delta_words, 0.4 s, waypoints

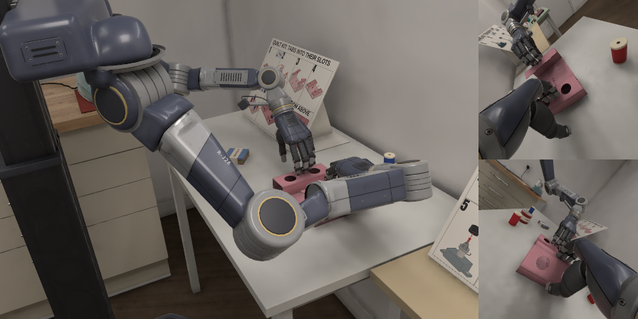R 177 562 869, -19 88 43, -36 -47 81, 61, tips 15 9 124, 21 85 125, 4 86 125, -12 85 122, -27 84 111. L 87 583 1070, 1 100 -1, -40 2 92, 69, tips 15 -5 124, 21 -89 125, 4 -89 125, -13 -89 122, -27 -91 109. Base. Camera 1391, -4 46 89, 100 10 0

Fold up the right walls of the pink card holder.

R left 8 down 22 away 21 tipnear 6 tipright 3 close 1t500500500i500499500m500498500r500499500l499504499 L left 1 down 7 near 1 tipaway 1 tipleft 1 open 4t500501500i500500500m500491502r500500500l499499500 B500500500
